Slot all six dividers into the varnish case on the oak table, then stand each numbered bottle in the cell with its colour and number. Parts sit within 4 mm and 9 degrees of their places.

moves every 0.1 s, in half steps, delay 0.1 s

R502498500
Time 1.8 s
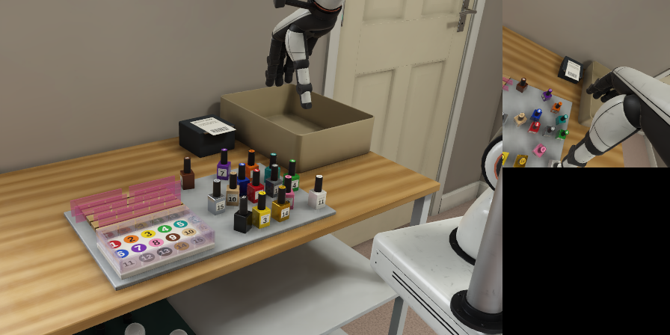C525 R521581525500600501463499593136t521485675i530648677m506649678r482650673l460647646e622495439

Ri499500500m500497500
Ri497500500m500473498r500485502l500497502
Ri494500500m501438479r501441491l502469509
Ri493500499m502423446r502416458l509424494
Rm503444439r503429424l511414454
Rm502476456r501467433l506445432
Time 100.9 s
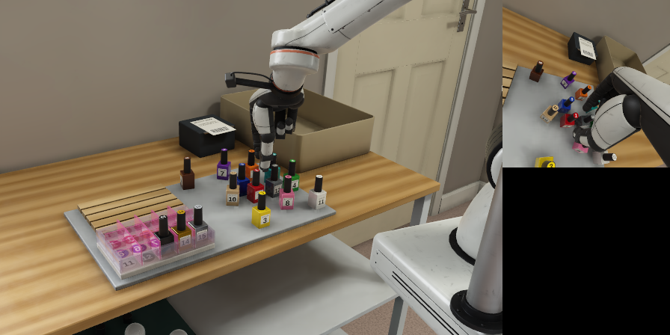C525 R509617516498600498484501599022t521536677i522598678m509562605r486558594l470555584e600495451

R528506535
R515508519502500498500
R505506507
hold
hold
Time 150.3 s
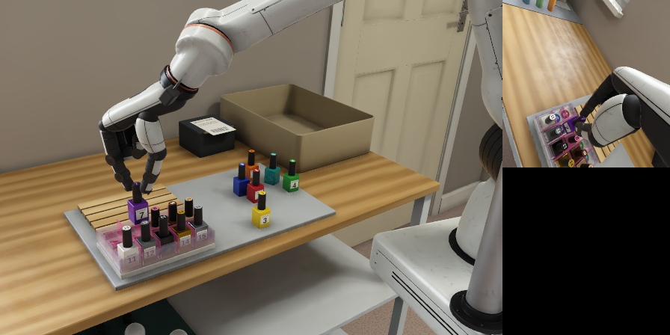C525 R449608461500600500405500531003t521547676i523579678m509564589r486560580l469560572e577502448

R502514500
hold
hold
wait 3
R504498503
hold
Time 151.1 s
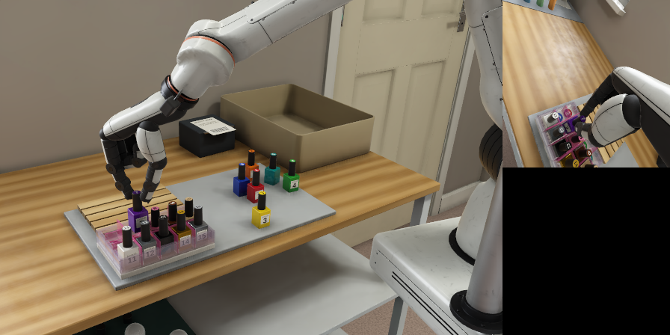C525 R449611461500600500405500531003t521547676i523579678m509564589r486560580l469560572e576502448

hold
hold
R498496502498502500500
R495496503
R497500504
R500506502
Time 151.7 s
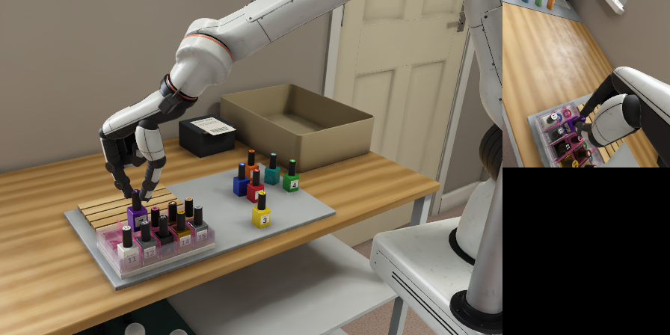C525 R449611461500600499405500532003t521547676i523579678m509564589r486560580l469560572e575502448

R502512500
R502518500
R502524500500502502500
R502530500
R502530498
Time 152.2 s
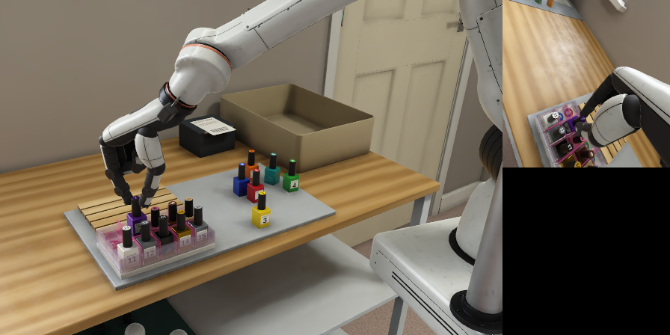C525 R448616461500600499405500532003t521547676i523579678m509564589r486560580l469560572e573503449

R502526498
R502520500
R502514500
R502506500
hold
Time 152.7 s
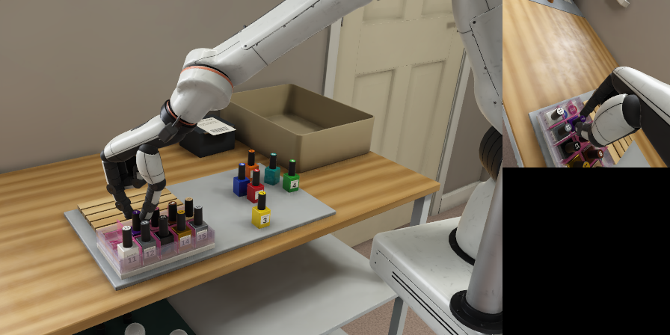C525 R448623461499600499405500532003t521547676i523579678m509564589r486560580l469560572e570505449

hold
Rt501508498i501493498r500501500
R502500500t500503499i500498499
Rt500499500i500501500r500499500
R502498500t500498500i500501500r500499500
Rt500498500i500502500
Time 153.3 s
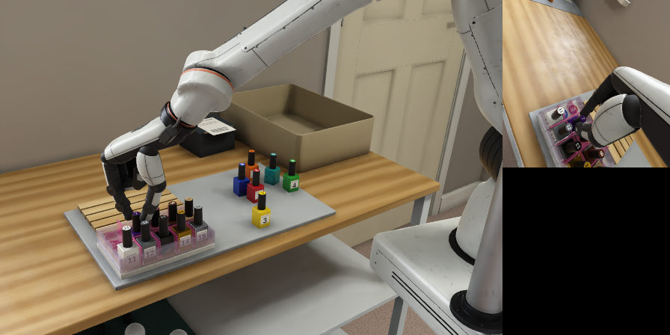C525 R448623461499600499405500532004t521546676i523580678m509564589r486560580l469560572e570505449

R502494500t500498500i499502500
R502480500t500495500i499508500m500499502r500500502l500499502
R504464503t500489500i498514500m500500503r500497504l501496504
R510452512500506500500t500491500i499514500m500499510r500498508l500499506
R518450523500514500500t500495500m500499507l502497506
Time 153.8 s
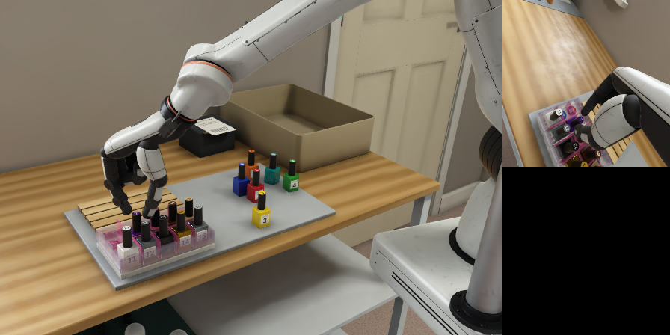C525 R449619461499600499405499533014t521540676i522588678m509563591r486559582l469558574e572504449

R528456537500524500500t501500500i500503500m500496507r500500504l501499508
R539466547500530500500m500498506r500500503
R543474554500534498500r500500503
R545482558502538498500r500500503l500500502
R544490560502538498500m500501502r500500503
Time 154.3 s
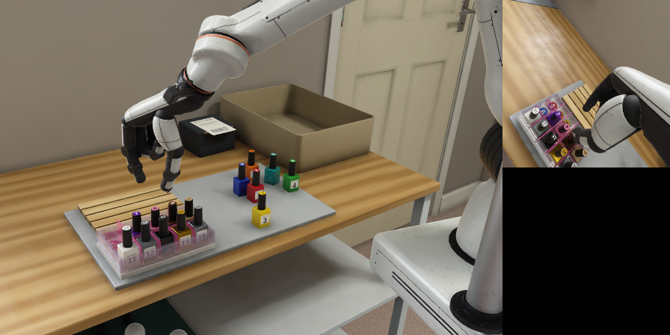C525 R457609472498600498415500553022t522536676i521597678m509560602r486557590l470556583e581500449

R545496558502538498500m500501502r500500503
R547500559502538498500m499502502
R547500559502538498500
R547500559500538498500
R547504559500538498500
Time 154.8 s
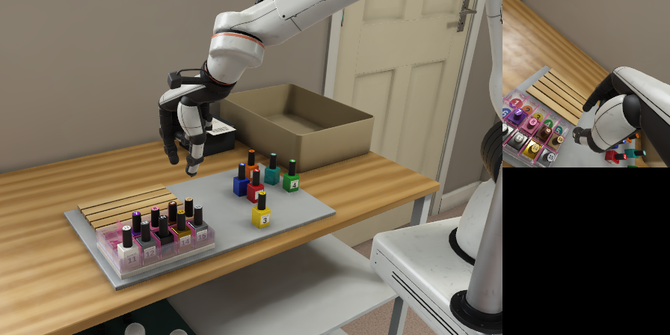C525 R469608488498600499439500579022t522536676i522597678m509561605r486557594l469555585e586498450

R546504561502538498500
R545504558502536498500
R545506558502536498500
R547508559500538498500
R547510559500538498500
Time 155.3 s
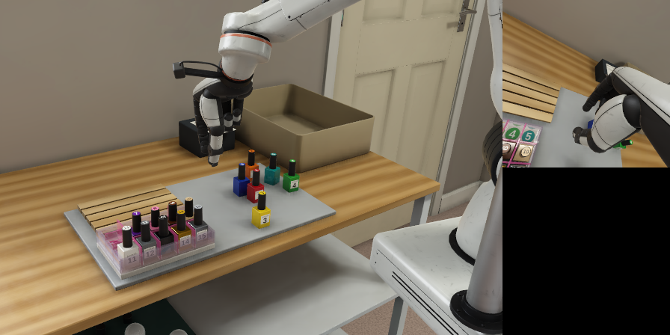C525 R481609503497600499470500595023t522536676i522597678m509562605r486557594l469555585e587498452

R547512559502538498500
R545516558503538496500
R542518554500534498500
R535520545500528498500
R530524538502524498500
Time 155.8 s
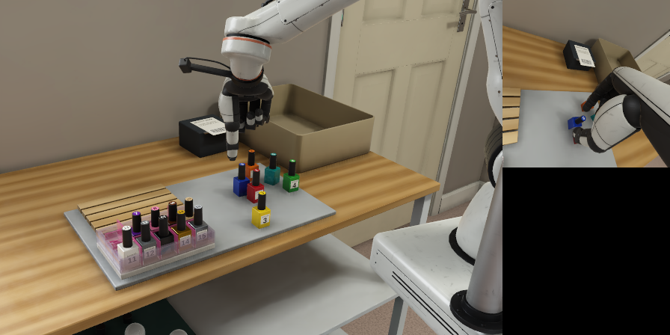C525 R492613519498600499504501600023t522536676i522597678m509562605r486557594l469555585e584500455

R520524524502516498500
R510522512500508498500
R504512503
hold
R502498498
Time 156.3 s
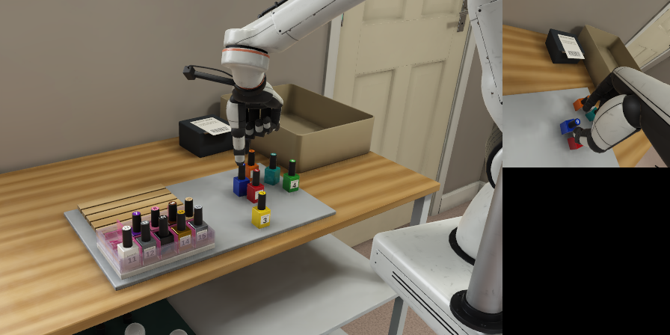C525 R497619525499600499517501599023t522536676i522597678m509562605r486557594l469555585e580501458

hold
R502500500t500502501i500497500
R502508498t499504501i500494500
R502518498
R502522498t500506500i501494500
R502522500t500506500i501494500
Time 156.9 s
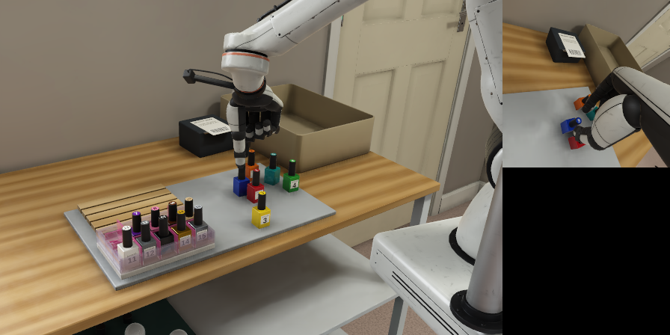C525 R497621524499600500517501599017t521539677i522593678m508562605r486557594l469555585e579502459

R504520501t500506500i501494500
R504516501t500506500i500494500
R502510498t500506500i500494500
Rt500506500i500494500
R502500500t500506500i500494500
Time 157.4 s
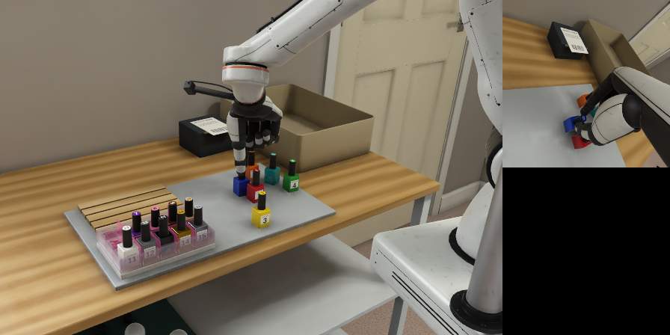C525 R497626525499600499517501599004t522548677i523584679m508562605r486557594l469555585e577503460

Rt500503499i500496499
Rt501507497i501492497m500500497r500500498l501500498
Rt501511496i502489496m501500495r500500496l501501496
R502498498r500500496
R502492498m500500495r500500496l501501496
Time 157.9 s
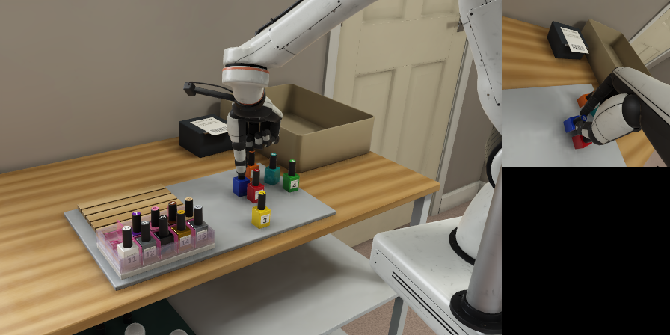C525 R497626525499600500517501599001t521549677i523582679m509562602r486557591l470556582e576503460

R500478498m500500496r500500496l501501497
R498464498m500500496r500500496l501501497
R494448489m500500496r500501496l500501497
R486438477m500500496r499501496l500500497
R470432460m500500496r499501496l500501497
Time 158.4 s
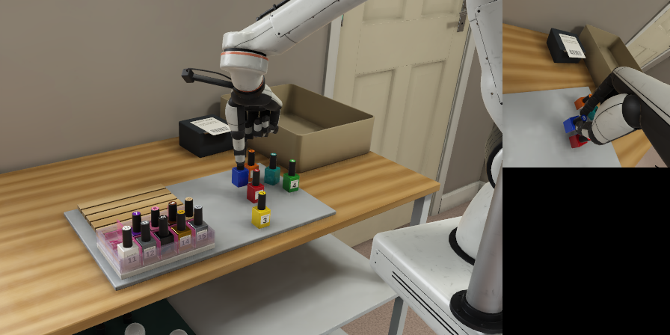C525 R496618523499600500517500599001t521549677i523582679m509562595r486558585l470558577e579502458

R459434444m500500496r499501496l500501497
R451444433500498500500
R444454425m500501497r500502498l500501498
R441466421
R439474420
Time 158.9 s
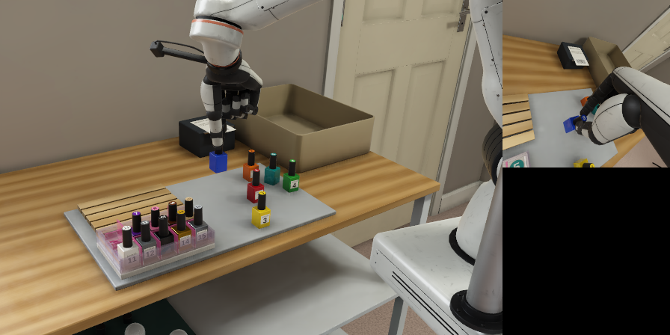C525 R483602506498600501516500599002t521549677i523582679m509563590r486559580l469559573e579501453

R437484418m500501499r499502499
R435492416498498502500
R437498416
R437498416
R437500418
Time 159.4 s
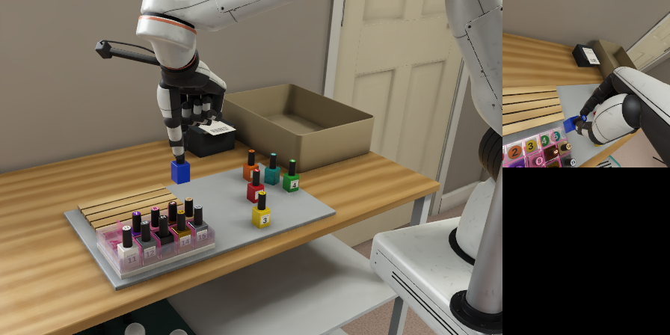C525 R465599484499600500516500599002t521549677i523582679m509564589r485561579l469560572e567507447

R435500418
R437500418500498500500
R439502419
R445514428498498502500
R457528442
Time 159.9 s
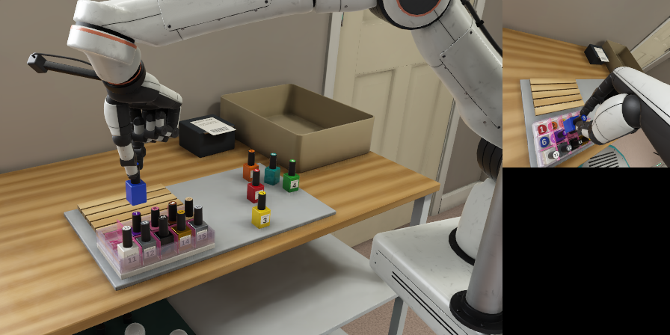C525 R448600462499600501515499599002t521549677i523582679m509564589r485561579l469560572e552519439

R475540465498498502500
R490544486
R498538500
R502526500
R504514501
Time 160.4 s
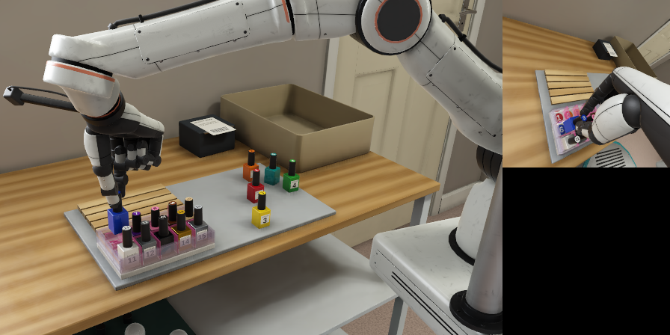C525 R442610455499600500514500599002t521549677i523582679m509564589r485561579l469560572e545527436

hold
hold
R502500502502498500500
R502506502504498501500
R502512500
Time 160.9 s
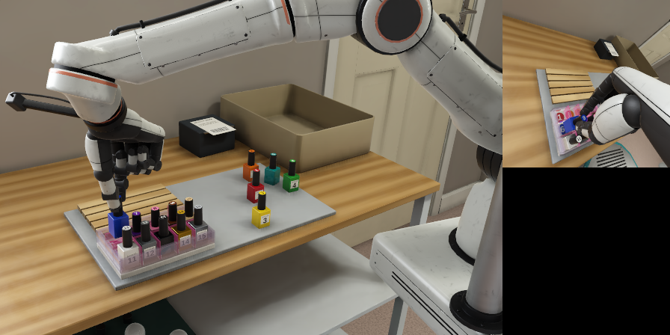C525 R443612455498600500513500599002t521549677i523582679m509564589r485561579l469560572e545526436

R502520500
R502526500
R502530500
R502528500
R502526500
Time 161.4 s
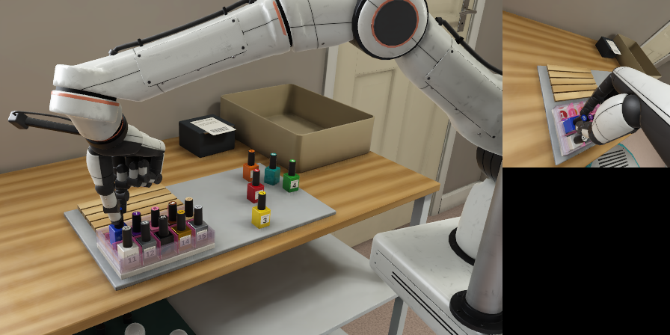C525 R442619455498600501513499599002t521549677i523582679m509564589r485561579l469560572e544528435

R502520500t502511497
R502514500
hold
hold
R502502500t502508498i501493498
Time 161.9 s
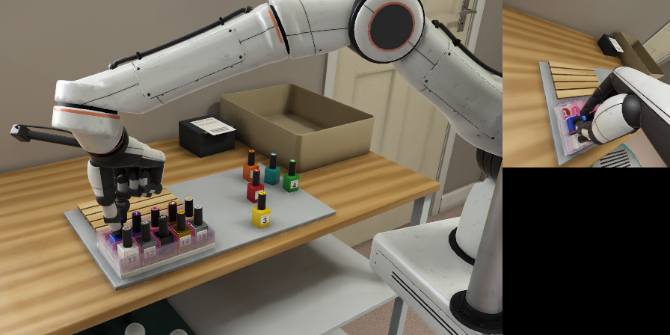C525 R442623455498600501513499599002t522550677i523582679m509564589r485561579l469560572e543529435

Rt500503499i500497499
Rt500499500i500501500
R502500500t500499500i500501500
Rt500498500i500502500
R502494500t500498500i500502500
R502480500t500494500i499507500m500499502r500499502l500499502
R504464503t500490500i498511500m500501505l500500504
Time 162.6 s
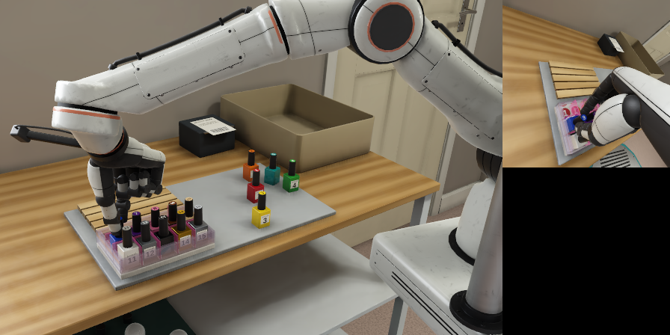C525 R442623455498600501513499599007t521546677i523585679m509564589r485561579l469559572e542529435

R509452510t500490500i498511500m500499507r500497508l500498505
R517448519m500498511r500498506l501497508
R536454541
R554468562500498500500i500501499m499501505r501498505l501500504
R566484576m499500503l501500502
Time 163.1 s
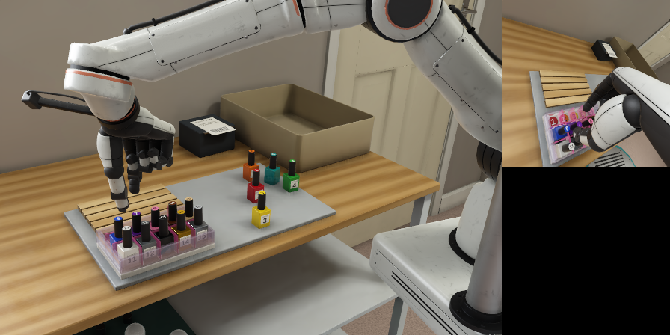C525 R448611462498600501513499599022t521536677i521597679m509562601r486558587l469556581e548522437

R570494579500498498500m500500503r500499504l501500502
R571498581500498498500r500500503
R571500581m500500502r500501502l501499502
R571500581r500501502
R571500581500498500500
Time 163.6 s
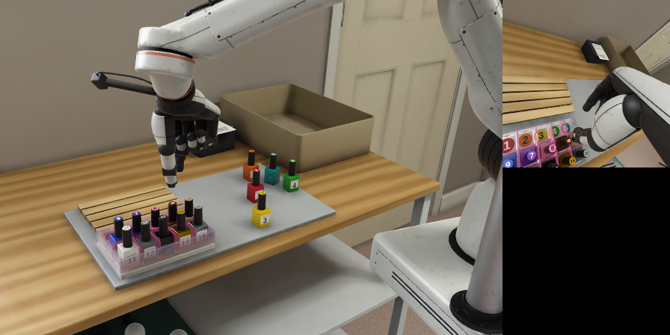C525 R466611483498600500511500599023t521536677i522598678m509562605r486556593l470556584e564509446

R569500581
R569502581
R569502581502500498500
R571502581502498498500
R571502581
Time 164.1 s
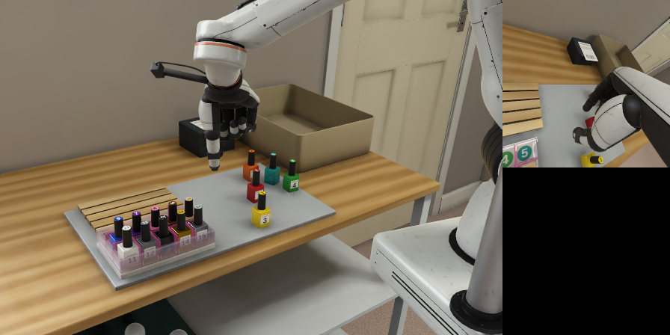C525 R485611505498600500509501600023t521536677i522598678m509562605r486557594l470555585e578501452

R571504581
R569506581
R570508579502498500500
R568508577
R563510572
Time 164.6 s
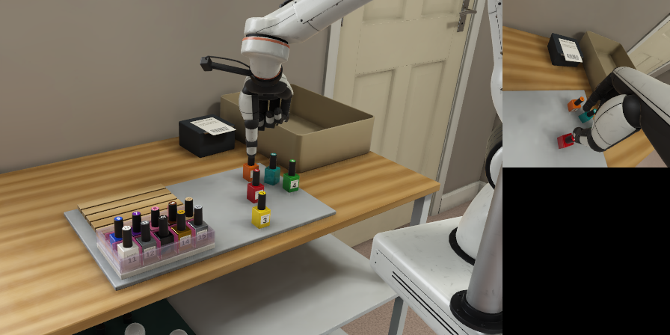C525 R504614527498600499507501600023t521535677i522598678m509562605r486557594l470555585e589498456

R554512562502500498500
R544514550
R527514531
R513514516502500500500
R505510507
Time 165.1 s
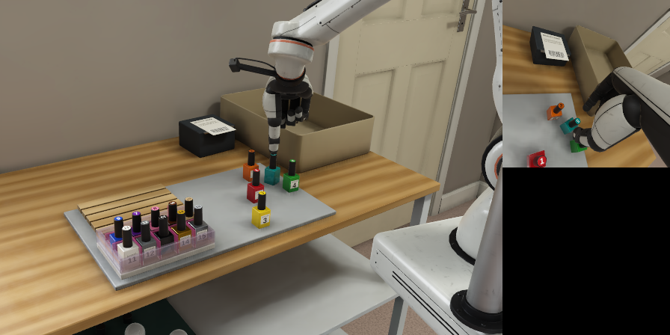C525 R515618540498600499507501600023t521536677i522598678m509562605r486557594l470555585e592497459

hold
R502498498
hold
hold
hold
R502508500t500506500i500496500
